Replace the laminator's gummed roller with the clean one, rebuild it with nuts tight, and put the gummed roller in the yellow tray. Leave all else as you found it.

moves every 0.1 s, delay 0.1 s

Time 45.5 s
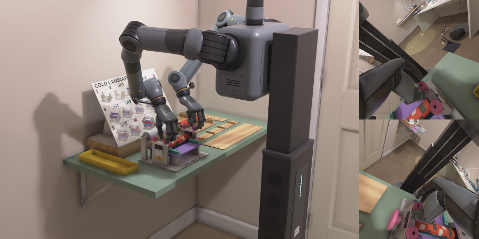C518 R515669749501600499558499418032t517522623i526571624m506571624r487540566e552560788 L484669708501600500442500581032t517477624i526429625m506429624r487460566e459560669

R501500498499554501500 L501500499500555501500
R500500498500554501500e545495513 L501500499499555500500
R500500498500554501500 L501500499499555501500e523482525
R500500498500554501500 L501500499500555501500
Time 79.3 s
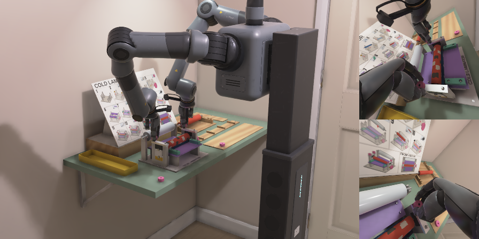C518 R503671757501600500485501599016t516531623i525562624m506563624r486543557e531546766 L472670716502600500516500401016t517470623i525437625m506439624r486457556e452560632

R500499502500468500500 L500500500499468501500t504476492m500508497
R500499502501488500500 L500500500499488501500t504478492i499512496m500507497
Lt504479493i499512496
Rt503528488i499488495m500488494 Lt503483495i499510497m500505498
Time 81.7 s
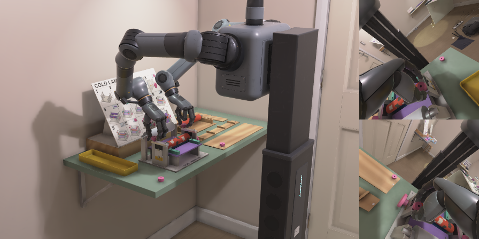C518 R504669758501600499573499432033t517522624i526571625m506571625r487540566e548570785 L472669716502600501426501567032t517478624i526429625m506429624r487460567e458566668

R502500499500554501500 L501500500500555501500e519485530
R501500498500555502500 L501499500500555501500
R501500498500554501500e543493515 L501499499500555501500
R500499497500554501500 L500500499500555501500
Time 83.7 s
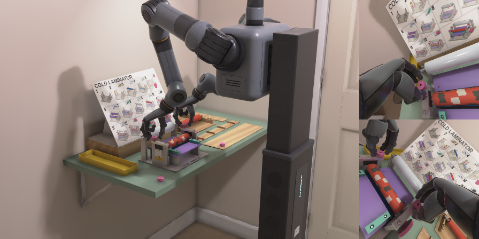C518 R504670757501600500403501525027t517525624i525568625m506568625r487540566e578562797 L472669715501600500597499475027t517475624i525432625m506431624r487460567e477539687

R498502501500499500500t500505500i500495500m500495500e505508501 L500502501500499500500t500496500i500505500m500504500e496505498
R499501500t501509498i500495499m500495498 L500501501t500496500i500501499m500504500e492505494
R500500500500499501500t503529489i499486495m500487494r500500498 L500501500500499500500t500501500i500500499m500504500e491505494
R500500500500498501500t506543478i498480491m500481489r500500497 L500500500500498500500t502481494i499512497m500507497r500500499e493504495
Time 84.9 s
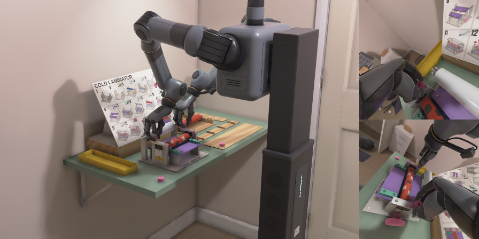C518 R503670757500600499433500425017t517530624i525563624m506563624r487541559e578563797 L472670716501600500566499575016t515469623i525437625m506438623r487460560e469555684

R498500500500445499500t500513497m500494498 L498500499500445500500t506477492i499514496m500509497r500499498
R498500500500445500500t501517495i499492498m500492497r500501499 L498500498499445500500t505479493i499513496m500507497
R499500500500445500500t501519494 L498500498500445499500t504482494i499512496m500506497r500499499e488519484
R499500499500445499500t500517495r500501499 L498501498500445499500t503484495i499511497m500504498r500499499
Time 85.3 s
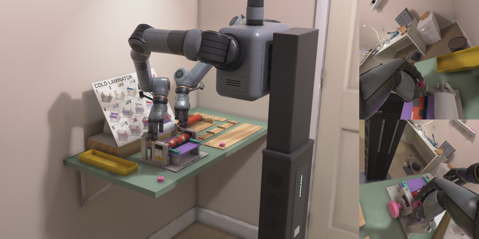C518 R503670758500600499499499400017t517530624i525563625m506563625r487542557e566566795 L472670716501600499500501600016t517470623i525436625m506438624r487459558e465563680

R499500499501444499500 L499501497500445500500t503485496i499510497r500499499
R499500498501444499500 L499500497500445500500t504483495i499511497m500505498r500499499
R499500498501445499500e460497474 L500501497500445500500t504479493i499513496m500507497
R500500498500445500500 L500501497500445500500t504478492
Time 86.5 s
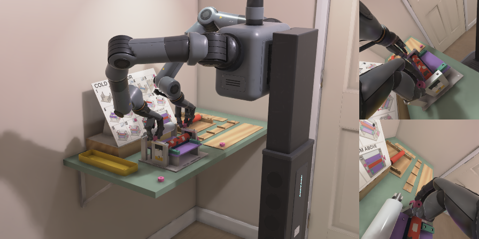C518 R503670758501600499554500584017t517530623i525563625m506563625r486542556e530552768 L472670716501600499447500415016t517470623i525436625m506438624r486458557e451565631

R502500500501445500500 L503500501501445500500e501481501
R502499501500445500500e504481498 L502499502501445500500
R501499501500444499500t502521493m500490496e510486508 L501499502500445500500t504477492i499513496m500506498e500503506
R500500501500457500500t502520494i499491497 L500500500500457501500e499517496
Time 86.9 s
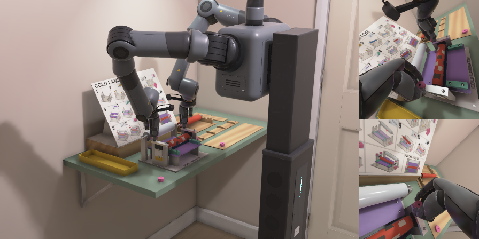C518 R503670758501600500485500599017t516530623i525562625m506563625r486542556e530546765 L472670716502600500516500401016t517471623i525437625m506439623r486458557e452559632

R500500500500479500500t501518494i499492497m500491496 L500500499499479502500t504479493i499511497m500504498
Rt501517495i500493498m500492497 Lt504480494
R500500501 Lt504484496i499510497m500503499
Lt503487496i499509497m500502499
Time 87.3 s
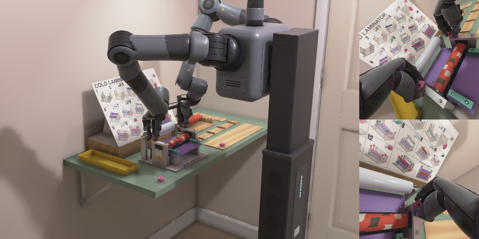C518 R503670758501600500457501590017t516530623i525562625m506563625r486542556e532543767 L472670716501600500543499410016t517470623i525436625m506438624r486458557e451563632

Rt500509498i500496499m500496499 Lt501493499i500505499m500501500
R500499501500501500500t500501500i500499500m500499500 L500500500500501500500t499500500i500501500m500501500
R500498501500503500500t500499500i500501500m500501500 L500499500500503500500t500501500i500499500m500499500
R501498500500506500500t500499500i500502500m500502500 L500498499500506500500t500501500i500499500
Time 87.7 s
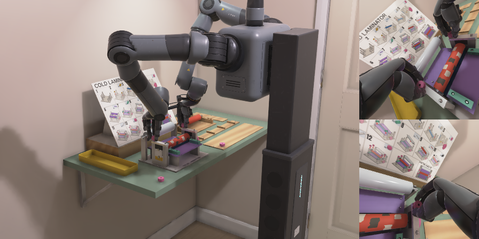C518 R503670758501600500459501591020t516527624i525563625m506564625r486542556e532543767 L472670716501600500541499409020t517472624i525435625m506437624r486458557e451563632

R500497500500517500500t500499499i500502499m500502499 L500498499500518500500t500501499i500498499m500498499
R500497501500537500500t500498500i500503500m500503500 L500498500500537500500t500502500i500498500m500497500
R500499501500550500500t500494500i501507500m500506500r500499504 L499498500500549500500t500506499i501493499m500493500r500501504
R500501501500554500500t500495500r500498506 L499499500500554499500t500505500i500495500m500493501r500502506
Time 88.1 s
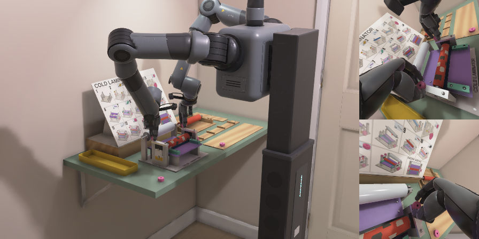C518 R504669758501600500496500600025t516525624i525566625m506567625r486542556e532545768 L472669716500600500505500400024t517474623i525433625m506434624r486458557e452561630

R500501501500554500500t500498500r500498508 L499500501500555499500t500503500m500496501r500502507
R501501502500554500500i500501500 L500500501500555499500r500501505
R501500502499554500500r500500504 L501500500500555500500i500501500r500500504
R502500501499554500500 L501499500500555500500
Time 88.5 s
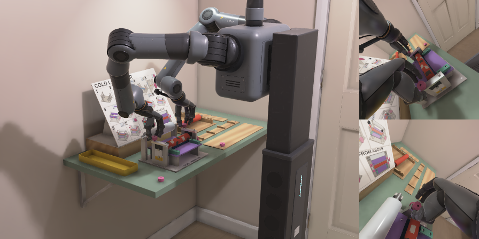C518 R503669758501600500578500563033t516522624i526571625m506571625r487540565e534559773 L471669716500600501423501436033t517478623i526428625m506429625r487460565e451562638

R502500501500554500500 L501499501499555500500
R502501501500553500500e513517514 L501500501499554500500
R502501501500553501500 L502500501499554500500
R502500500500554501500 L502499501499555500500
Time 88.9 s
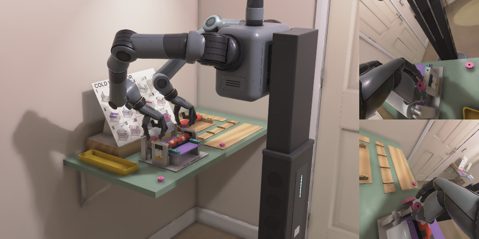C518 R503669758501600500600499497033t516522624i526571625m506571625r487540566e537565777 L472669716501600501400501502032t517478623i526429625m506429625r487460566e453565652

R502500500499554501500 L502499500499555500500
R502500500499554501500 L502500500499555500500
R502500499500554501500e536502522 L501500500500555501500
R501500498500555501500 L501500500500555501500
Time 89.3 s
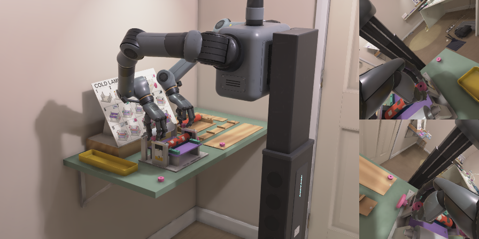C518 R504669758501600500558499418033t516522624i526571625m506571625r487540566e553569789 L472669716502600501441500581032t517478623i526429625m506429625r487460566e461565673

R501500498500554501500 L501500500500555501500
R502500498500554501500 L502500499500555501500
R501500498500554501500e543491513 L501499499500555501500
R500500498500554501500 L501499499499555500500
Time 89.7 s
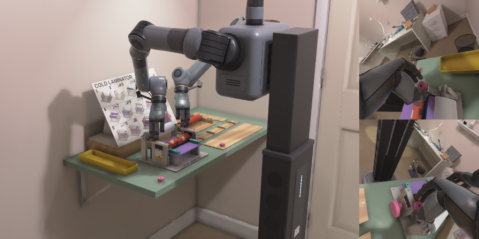C518 R504669758501600500490500401033t516522624i526571625m506571625r487540566e567568795 L472669716501600501509499600032t517478623i526429625m506429625r487460566e466561681

R499500497500554501500 L500500500500555500500e516475514
R499499497500555502500 L500500499500555501500
R499499497501554502500 L500499499500555501500
R499499497501554501500 L500499499500555500500
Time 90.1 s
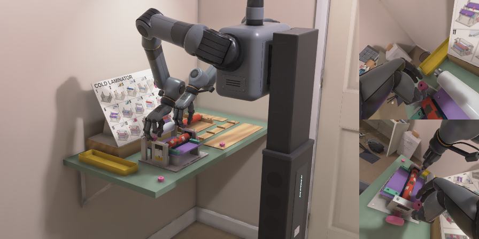C518 R504669757502600499420501440033t516522624i526571625m506571625r487540566e581563798 L472669715501600500580500560032t517478623i526429625m506429625r487460566e472550686

R497498497500554502500e489487498 L500500500500554500500
R498498500501554502500e499511501 L500500500500554500500e503482496
R503500502502542500500e505521502 L501500501500541500500e495490491
R504500501502520499500 L502499502501520500500
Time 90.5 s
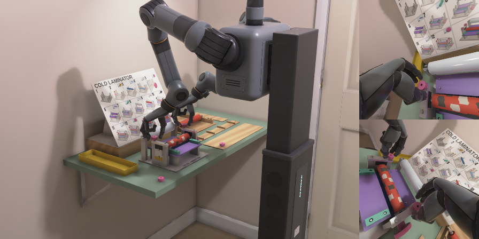C518 R503669758501600498402501521033t516522624i526571625m506571625r487540566e579562797 L472669715501600499598499480032t517478623i526429625m506429625r487460566e475540685

R502500499501505500500
hold
hold
hold
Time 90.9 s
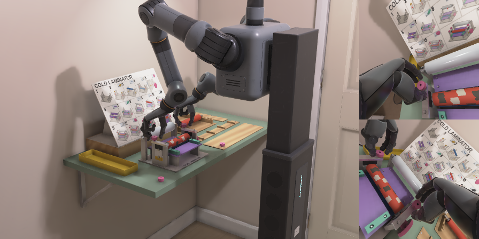C518 R504669758501600499403501526033t516522624i526571625m506571625r487540566e580563797 L472669716501600500597499475032t517478623i526429625m506429625r487460566e474539685

L500500499
R500499498
hold
hold
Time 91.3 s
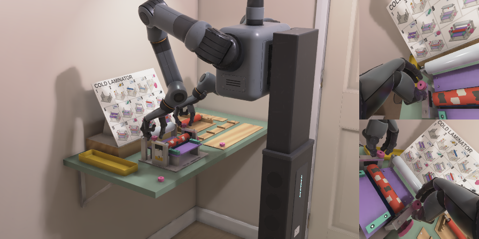C518 R504669757501600499403501525033t516522624i526571625m506571625r487540566e579563797 L472669715501600500597499475032t517478623i526429625m506429625r487460566e474540685

hold
R499501499t500506500i500495500m500494500 L500502500t500495500i499506500m500506500
R498503499500499500500 L499503501500499500500
Rt500506500i500495500m500494500 L499503501i499506500m500506500
R499502500t500505500i500495500m500495500 Lt500496500i500505500m500505500
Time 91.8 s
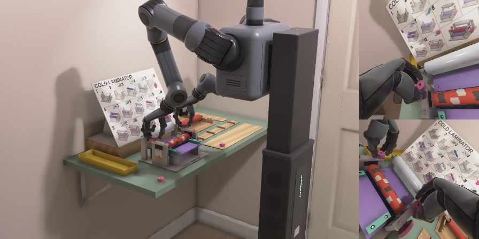C518 R503670757501600499403501524023t516527624i525567625m506566625r487540566e579564797 L472670716501600500597499476023t517474623i525434625m506434625r487460566e474541685

Rt501510497i500496499m500495498 Li500501499
Rt503528490i499488496m500488494r500500498 Lt501500500i500502499m500501499
Rt506541479i499482492m500481489r500500497 Lt502481494i499512496m500509495r500500499
R500500501500499500500t505537481i499483493m500481490 Lt504465485i498520493m500517491r500500497
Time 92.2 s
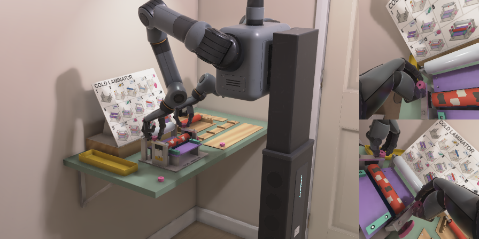C518 R503670757501600499403501524017t517530623i525563624m506564624r487540566e579564797 L472670716501600500597499476020t517473624i525435625m506437625r487460566e474541685

Rt505539480i499482493m500479490r500500497e504503500 L500500501500499500500t504469487i499518494m500515493
R499499501500499500500t505537482m500480491r500500497 Li499518494r500500497
R500499502500498500500t504535483i499484494m500481491e507503501 L500499501500498500500t505472489m500513494r500500497
R500499502500494500500t503531487i499486495m500484493r500500497e509503501 L500500501500494500500t505474490i499516494m500512495
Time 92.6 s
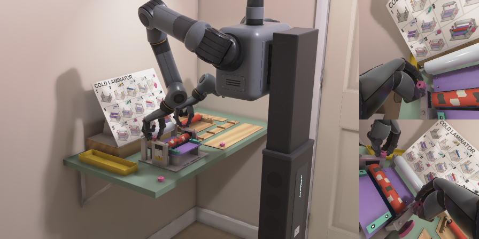C518 R503670757501600499403501523015t517531623i525562624m506563624r487540561e580565798 L472670716501600500597499477015t516470623i525437625m506439624r487460563e474541685

R499499502500477500500t502526490i499489497m500486495 L500500502500477500500t504476491i499515495m500511495r500500497
R499500502500459500500t502522492i499491497m500488495r500501497 L499500502500459500500t504481494i499512496m500509497
R499500502500450501500t501520493i499493498m500490496 L499500502500450500500t504482494m500508497r500499497
R498499502500448501500t501516495i500495499m500492497 L498500501500448499500
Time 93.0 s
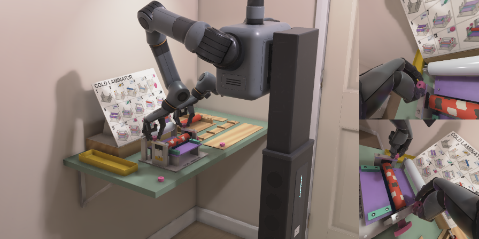C518 R503670757501600499400501491016t517531623i525562624m506563625r487541559e583563798 L472670716500600500599500510016t516470623i525437625m506438624r487459560e473545686

R498500502500448500500t501515496r500501499e482496498 L498500501500448499500r500499498
R498500501500448499500t500517495i500495498 L498500501500448499500r500499499
R498499501500448499500t500518494i500494498m500492497r500501499 L498500500500449499500t504480493m500509496r500499499
R497500500500448500500 L498500500500449500500t504478493i499513496m500510496
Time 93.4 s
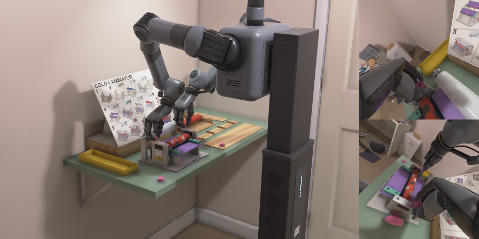C518 R503670757500600499435500424017t517529624i525562624m506563624r487542557e577562797 L472670716501600500564500577016t516471623i525437625m506438624r487458557e469555684

R497500500500448500500t501523492i499492497m500489495 L498500499500448500500t504477492i499514495e491520491
R497499499500449499500t501526491i499490497m500488495e459508487 L498500499500448500500m500511495
R497499498500448499500t501528489i499489496m500487494 L498500498500448499500
R497499497500448500500 L498500498500448499500m500510496
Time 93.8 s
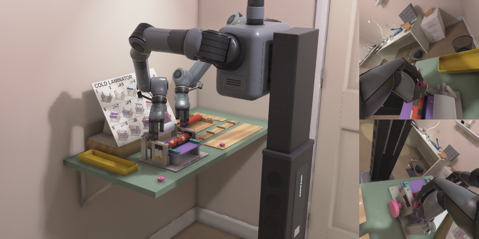C518 R503670758500600499516499401016t517530623i525562624m506563624r486543556e557565791 L472670716501600499483501599016t516470623i525437625m506439624r486458557e463566677

R497499497500448500500 L499500497500449500500
R498499496501448500500t501527490i499490497 L499500497500449500500
R498499496501448499500 L499500497501448500500
R498499495501448499500t501525491i499491497m500488495e469492475 L500500497501448500500t505478493i499513496m500509496e485498461
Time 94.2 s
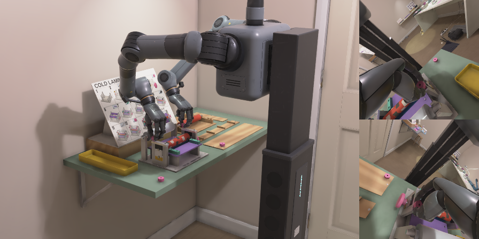C518 R503670758500600499580500440016t517530623i525562624m506563624r486543556e543566782 L472670716501600500420501560016t516470623i525437625m506439624r486458557e456570664

R499499495500448499500t500523492i499492497m500489495e473489476 L501500497500448500500
R500499495500448499500t500521493m500490496e478487478 L501500497500448500500
R501499495500448500500t500520493i500493498e482484480 L501499497500448499500t504479493i499512496m500508496
R501499495500448500500e485481481 L501499497501449499500t503480493m500507497
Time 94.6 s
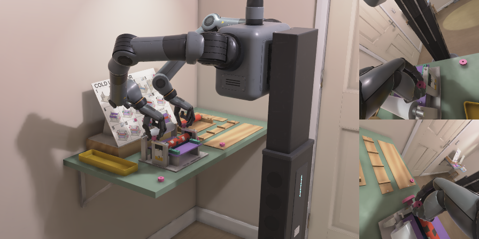C518 R503670758500600499599500512016t517530623i525562624m506563624r486543556e533560773 L472670716500600500401500487016t517471623i525437625m506439624r486458557e452568647

R502498496500448499500t500521493i499492498 L502500498501448500500t503481494
R502499497501448499500t500522492i499490497m500487495 L502500498500448500500t503480493
R502499497501448500500t500523491m500487494 L502499499500448500500t503478493i499513496m500508497
R502499498500452500500t501522492e498482492 L502499499500452500500
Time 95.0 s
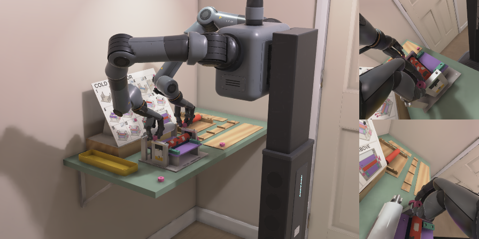C518 R503670758501600499570500572016t517531623i525562624m506564625r486543556e530554768 L472670716501600500431500428016t517471623i525437625m506439624r486458557e451565634

R502499499500470499500 L501498499501470500500
R502498499 L501498500501489500500
R502498499 Lt503480494
R501498500 L500498500t502484495i499512496m500506497
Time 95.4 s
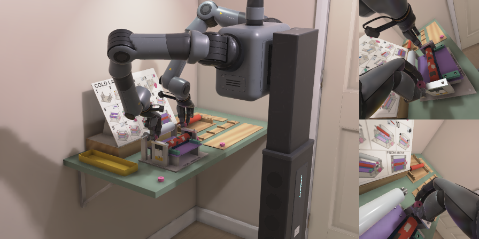C518 R503669757501600500531500595016t516531623i525562624m506564625r486543556e530549765 L472669716501600500470500405016t517470623i525436625m506439624r486458557e452562630

R500498500500499500500 L500498499500500500500t502488496i499510497m500504498
R500499500t502521493i499492497 Lt501488497
Lt501487496
Lt502483495i499511496m500506498
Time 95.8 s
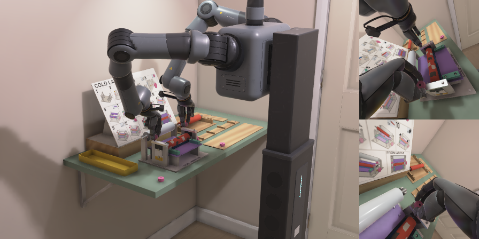C518 R503669757501600499530500595016t515531623i525562624m506564625r486543556e530548766 L472669716501600500470500405017t517471623i525437625m506439624r486458557e452561630

Lt502482495
Rt504522493m500486494 Lt502482494i499511496
Lt502481494
R500500501
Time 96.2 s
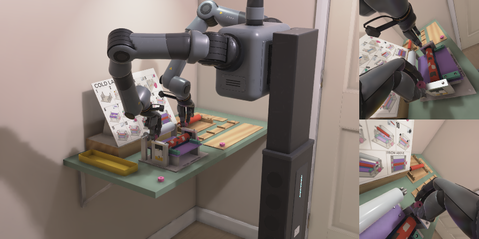C518 R503669757501600499530500595016t515531623i525561624m506564625r486543556e530548766 L472669716501600500470500405016t517471623i525437625m506439624r486458557e452561630

Li499512496m500507497
hold
hold
R501496500t503521493 L501496500
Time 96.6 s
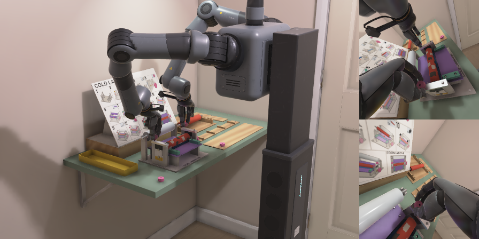C518 R503669758501600500530500595016t515531623i525562624m506564625r486543556e530548766 L472669716501600500470500405016t516471623i525437625m506439624r486458557e452561630

R502492500500503500500 L501492499500501500500
R505491500500512500500 L503490495500507500500
R511494499500523500500 L506491490500515500500
R517498498500535500500 L508493484500522500500
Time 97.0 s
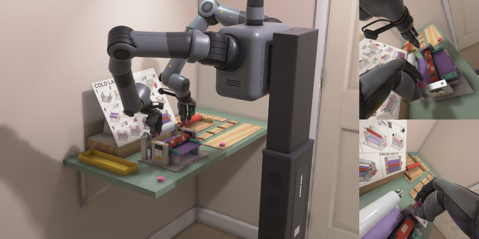C518 R506666758501600499547500589016t516531623i525562624m506564625r486543556e532547768 L473665714501600500460500408016t516471623i525437625m506439624r486458557e452559628

R521501498500544500500 L510495480500528500500t503480494i499513496
R522504498500548500500 L511498479500530500500t503477492i499514495m500509496
R522507499500549500500 L512501479499530500500t504475491i499515495m500510496
R523509499499548500500 L512504479499530499500t504474490i499516494
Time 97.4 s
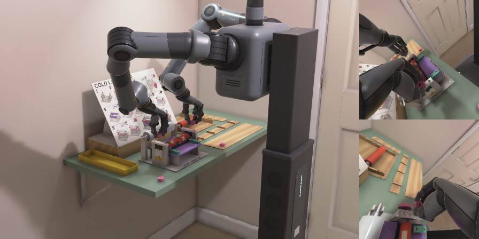C518 R514667756501600500593500538016t516531623i525562624m506564625r486543556e537554776 L478664705500600500425500434016t517470623i525437625m506439624r486458557e452559625

R523511499499548500500e531520529 L512506479499531499500
R523514499500548500500 L513510479500531500500t503475491i499516495
R523517498500548500500 L512515479500530500500t503477492
R524522498499549500500t504520493 L512522478499530500500t503478492i499515495m500509496
